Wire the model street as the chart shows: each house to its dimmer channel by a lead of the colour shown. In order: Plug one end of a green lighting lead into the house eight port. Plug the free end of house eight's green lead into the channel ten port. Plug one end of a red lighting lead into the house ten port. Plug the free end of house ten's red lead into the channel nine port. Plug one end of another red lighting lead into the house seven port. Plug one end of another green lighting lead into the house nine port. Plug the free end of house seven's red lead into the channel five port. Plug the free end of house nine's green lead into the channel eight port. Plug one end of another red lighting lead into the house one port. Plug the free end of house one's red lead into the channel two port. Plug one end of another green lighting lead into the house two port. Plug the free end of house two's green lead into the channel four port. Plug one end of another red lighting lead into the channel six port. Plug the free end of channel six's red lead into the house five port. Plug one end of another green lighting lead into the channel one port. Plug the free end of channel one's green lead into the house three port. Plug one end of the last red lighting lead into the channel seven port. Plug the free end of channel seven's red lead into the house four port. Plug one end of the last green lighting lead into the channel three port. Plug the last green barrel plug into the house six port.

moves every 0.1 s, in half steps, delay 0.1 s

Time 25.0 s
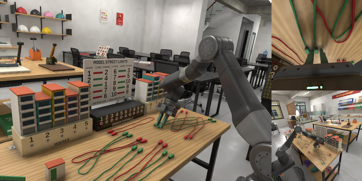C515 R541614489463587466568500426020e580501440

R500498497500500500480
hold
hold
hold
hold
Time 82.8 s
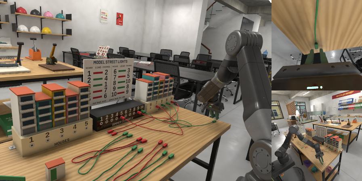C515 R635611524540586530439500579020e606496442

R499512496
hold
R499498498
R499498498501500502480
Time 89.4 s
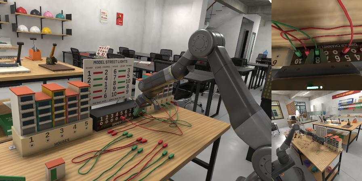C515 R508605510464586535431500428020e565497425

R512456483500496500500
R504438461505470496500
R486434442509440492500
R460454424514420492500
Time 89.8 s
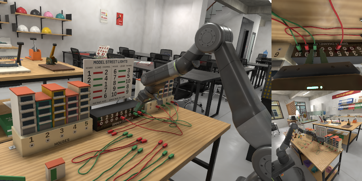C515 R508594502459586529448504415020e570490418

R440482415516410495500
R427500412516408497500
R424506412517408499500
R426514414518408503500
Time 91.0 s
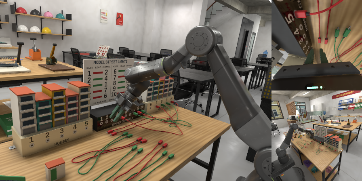C515 R478597466447583482568530433020e559496417

hold
hold
R495522497
R489544493
R489558493
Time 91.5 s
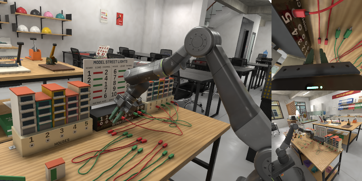C515 R477601465446583482568530433020e558496417

R493554495
R497542497500500500500
R500528497
R502512499
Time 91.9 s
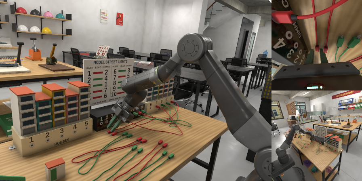C515 R476612465446583482568530433020e553502420

hold
hold
R501498502500500500480
hold
R502498499
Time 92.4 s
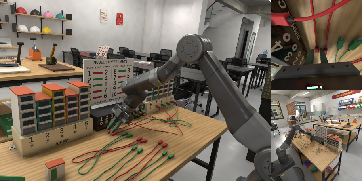C515 R476612465446583482568530433020e553502420

hold
hold
hold
hold
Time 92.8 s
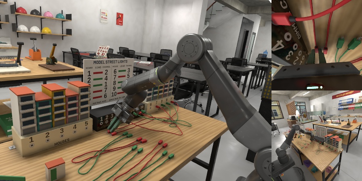C515 R476612465446582482568530433012e553502420

hold
R502478499
R499450496499506498500
R486416483497524497500
R470406465493542495500
R448428439492552493500
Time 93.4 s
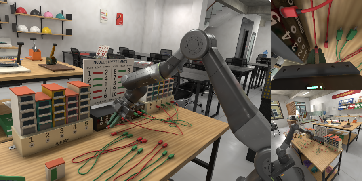C515 R474600463446583487560528425012e557494412

R434464417491554495500
R422488406492556496500
R422494403490556498500
R422498403489556499500
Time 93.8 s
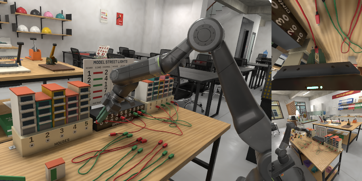C515 R459593445448585503527520406012e552491396

R425500404487556500500
R425498404488558502500
R425498404490558503500
R424498405490556503500
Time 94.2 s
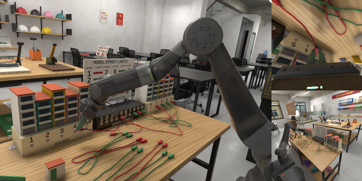C515 R443593425452586517487512402012e543496382

R424500405488556504500
R423504408489558506500
R424512418491556508500
R431534455492548506500
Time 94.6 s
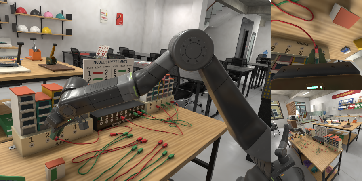C515 R428593407458587528453506412012e534504373

R445552495494536505500
R463548517495520504500
R479530519
R492512512
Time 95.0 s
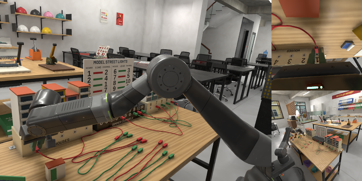C515 R415603403464587534431500428012e522520369

R497504505
R500500503
hold
hold
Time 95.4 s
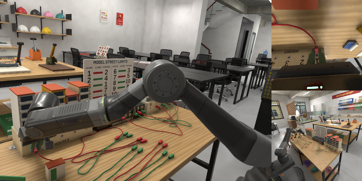C515 R413605404464587534431500428012e520523370

hold
hold
hold
R503496500
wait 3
R501492504501502502500
R499490506
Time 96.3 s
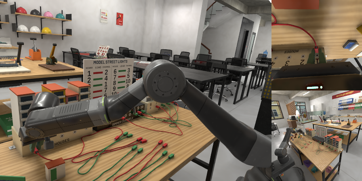C515 R413604405464587535430500428012e520522370

R498492507
R496496508
R492496509
R490496510
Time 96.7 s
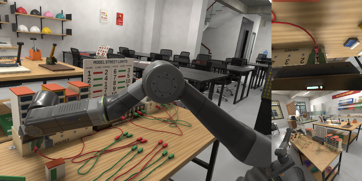C515 R412603406464586535430500428012e520523370

R490498513
R490498513
R488498514
R484498518
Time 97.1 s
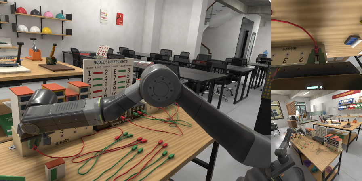C515 R410603408465587535430500428012e517527372

R485498517
hold
R489498512504500505500
hold
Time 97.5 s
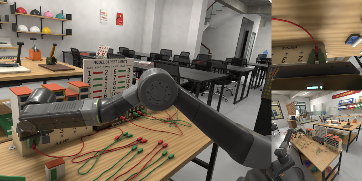C515 R409603409465587534430500428012e517529372

hold
R498498504
R506498498504500505510
R506498498503500503508
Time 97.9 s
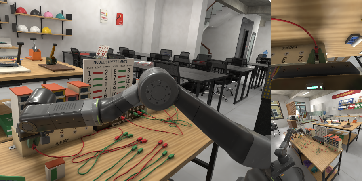C515 R409603409465587535430500428012e517529372

R507498499
hold
R505492496
R509472492
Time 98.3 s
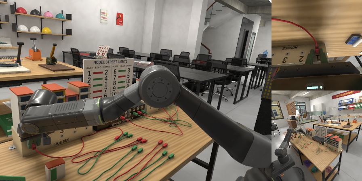C515 R410603409464586535430500429020e518527372

R520450489500494500500
R546432496500472500500
R572432514500448500500
R591452537498434501500
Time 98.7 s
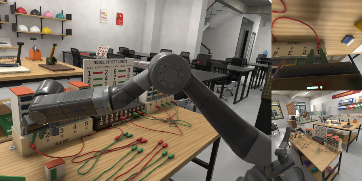C515 R418591408458586528446501416020e528510374

R597486553497430500500
R596504562499430498500
R594504563500430500500
R597504563500430500500
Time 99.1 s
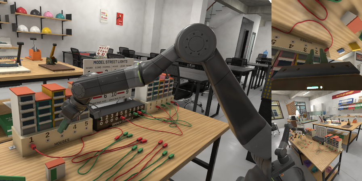C515 R436590419450586506487500401020e540498382

R600504564502428499500
R603506564502426499500
R607506566499424498500
R611510568499424498500
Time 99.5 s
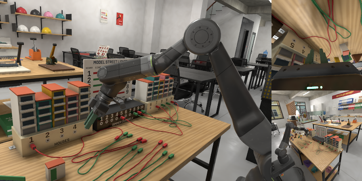C515 R460592434455586478545500411020e552493400

R611514568500424500500
R601520562500430500500
R588524555500438497500
R567522541500454497500
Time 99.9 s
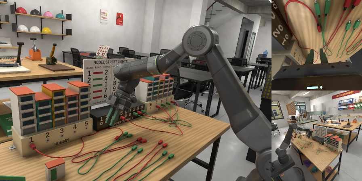C515 R481596448471586458582500443020e554497414

R544516526502470499500
R524508514500484500500
R512504506
hold
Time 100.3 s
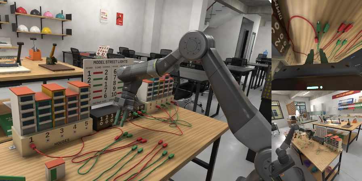C515 R487598452477586455590500456020e554500417

hold
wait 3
R499500498
hold
hold
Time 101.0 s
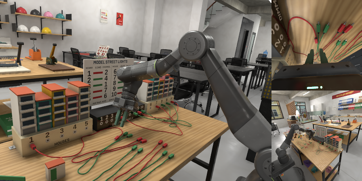C515 R487598452477586455590500456020e554500418

hold
R499520493502498499500
R496542488502496499500
R494556489
R498552494
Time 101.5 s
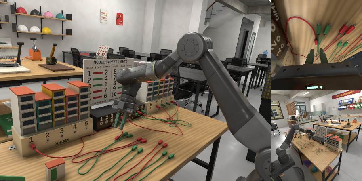C515 R486604450479587455590500457020e551503419

R502542496
R502526496
R502512499
hold
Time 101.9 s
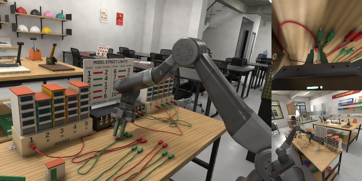C515 R486612450479587455590500457020e549506420

hold
R502498499500500500480
hold
hold
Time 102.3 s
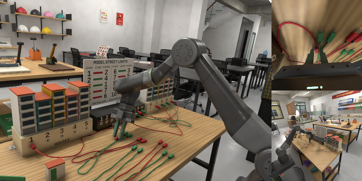C515 R486613450479587455590500457020e549506420

hold
hold
hold
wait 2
R498472494500502500500
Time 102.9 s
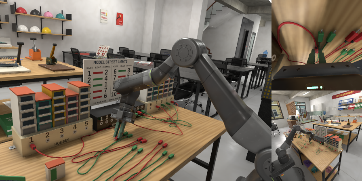C515 R486613450479587455590500457012e549506420

R493444488500512500500
R489426486501540502500
R486424488501570502500
R487422493500584500500
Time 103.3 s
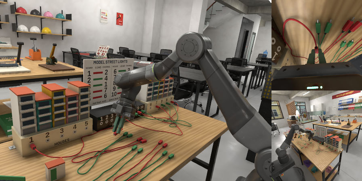C515 R484603448473587458584500446012e553499416

R488422502500588500500
R492428519500588500500
R494438538500588500500
R498476558500588500500
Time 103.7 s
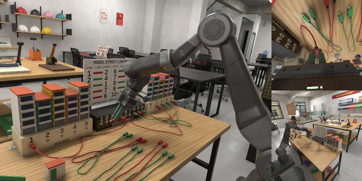C515 R482587449453587483535500406012e565486403

R498514568501588502500
R496542559501582502500
R494552543502576499500
R489558532502570499500
